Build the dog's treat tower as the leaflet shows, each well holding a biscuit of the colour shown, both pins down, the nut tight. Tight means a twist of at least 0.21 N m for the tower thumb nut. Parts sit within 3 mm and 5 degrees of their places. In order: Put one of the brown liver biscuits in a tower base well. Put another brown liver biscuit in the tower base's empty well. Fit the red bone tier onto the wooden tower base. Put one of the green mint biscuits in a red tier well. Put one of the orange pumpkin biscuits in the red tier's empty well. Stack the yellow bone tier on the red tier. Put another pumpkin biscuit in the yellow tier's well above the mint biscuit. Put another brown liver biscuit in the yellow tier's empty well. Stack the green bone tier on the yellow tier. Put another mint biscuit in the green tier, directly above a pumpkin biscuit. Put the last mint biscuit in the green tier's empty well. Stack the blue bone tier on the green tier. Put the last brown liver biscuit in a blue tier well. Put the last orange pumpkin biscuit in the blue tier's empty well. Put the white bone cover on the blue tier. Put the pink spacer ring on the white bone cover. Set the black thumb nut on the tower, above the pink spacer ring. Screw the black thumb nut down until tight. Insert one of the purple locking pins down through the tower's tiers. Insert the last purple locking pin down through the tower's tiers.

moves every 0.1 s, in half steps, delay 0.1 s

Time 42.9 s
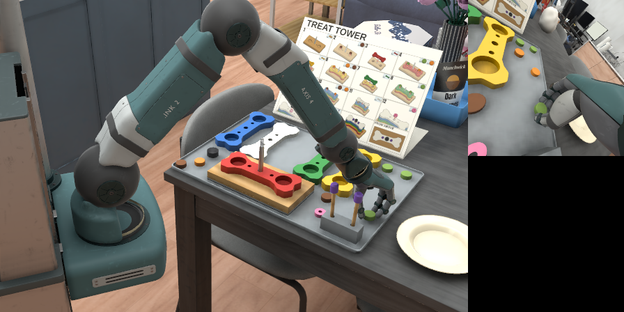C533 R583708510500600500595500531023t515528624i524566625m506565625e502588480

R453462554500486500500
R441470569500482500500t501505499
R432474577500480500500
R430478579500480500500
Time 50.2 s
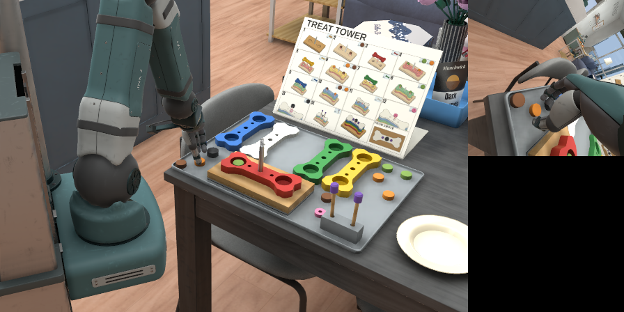C533 R483706565521598499506500600039t515520624i523573625m506574625e461576497

hold
R500508500
R500518502t500506500i500496500m500495500
R500520502
R500516500i500496500m500495500
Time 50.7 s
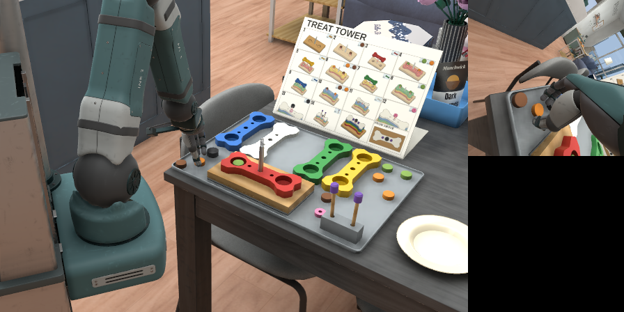C533 R483707566521598499506500600037t515521624i523573625m506573625e461577499

R500508498t500504500i500496500m500495500
R500504500t500504500i500496500m500495500
Rt500504500i500495500m500495500
Rt500499500i500495500m500501500
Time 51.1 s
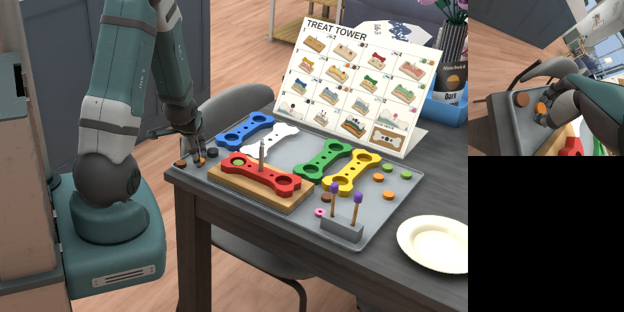C533 R483709566521598499506500600025t515527625i523568625m506566625e462578501

Ri500495500m500501500
Ri500494500
Ri500493500
R500500496i500492499
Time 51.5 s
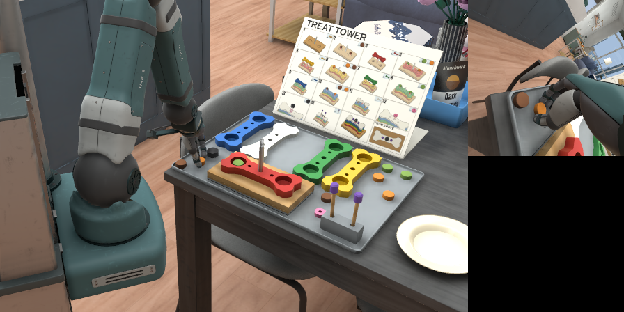C533 R483709566521598499506499600025t515526625i524565626m506567626e462578501

R502482496t500504499i500496498m500498499
R510462498500502500500t501508498i499497498m500497499
R534448498500508500500t501507499i499499499
R560446497500514500500
